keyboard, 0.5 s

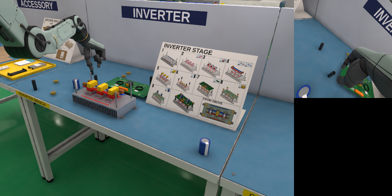R -279 400 1137, 1 100 -2, 55 1 84, 18, tips 20 30 149, 20 82 150, 8 52 89, -13 48 80. Base. Camera 517, 0 46 89, 100 0 0

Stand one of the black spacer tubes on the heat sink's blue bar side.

> a5 f22 w8 x1
